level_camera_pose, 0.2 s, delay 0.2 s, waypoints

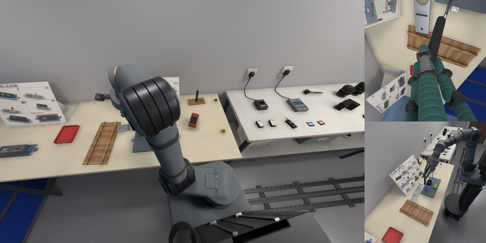R -306 491 424, -41 87 28, 72 49 -49, 23. Base. Head -13 54. Camera 760, 0 80 59, 100 0 0
R423623356459587528572549451023 B500500500 E500500

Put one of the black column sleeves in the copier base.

R423625356459587528571550451015
